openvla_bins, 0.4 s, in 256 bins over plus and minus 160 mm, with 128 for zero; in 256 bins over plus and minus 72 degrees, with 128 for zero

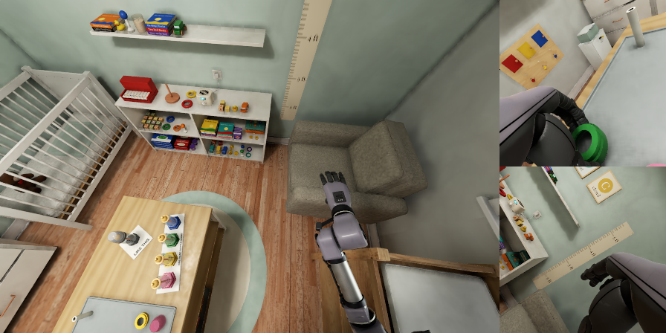R 315 92 677, 29 -3 96, -19 -98 3, 96, tips 15 -12 123, 26 105 124, 5 106 125, -16 106 122, -40 102 103. L -520 946 597, -1 49 87, 61 -69 39, 47, tips 15 -15 124, 23 -78 125, 5 -77 125, -11 -40 62, -27 -38 56. Base. Camera 1800, 0 -49 -87

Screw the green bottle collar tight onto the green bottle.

128 128 128 128 128 128 255 128 128 128 128 128 128 128 128 128 128 128 128 128 128 128 137 58 127 128 128 128 87 128 128 128 128 128 128 128 128 128 128 128 126 128 128 126 128 128 128
